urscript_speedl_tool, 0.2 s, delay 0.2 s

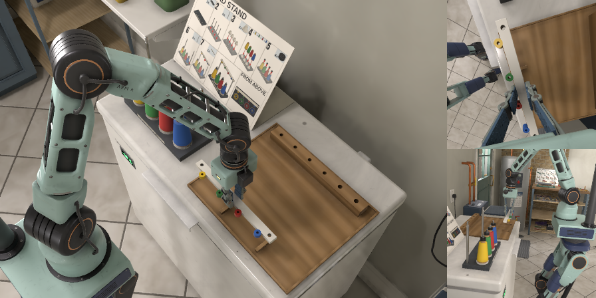R 21 1078 608, 1 100 1, 77 -2 63, 21. Base. Camera 1209, 0 82 58, 100 1 0

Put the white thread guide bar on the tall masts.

speedl(in_tool([0.226, -0.029, -0.083, 0.00, 0.00, 0.00]), a=5)
rq_move(233)
set_base([0.000, 0.000, 0.00])
